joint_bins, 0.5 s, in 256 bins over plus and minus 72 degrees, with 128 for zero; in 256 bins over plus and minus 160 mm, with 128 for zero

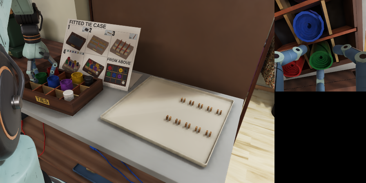R joints -47 59 64 -3 54 -88, 427 479 72, -2 1 -100, -73 69 2, 60, tips 0 -38 146, 33 19 146, -33 19 147. Torso joints 311. Base. Camera -65 -249 488, 75 40 -53, 48 -88 1

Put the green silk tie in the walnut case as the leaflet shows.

127 106 152 126 114 130 108 128 128 128 128 128 128 128 128 128 128 128 128 128
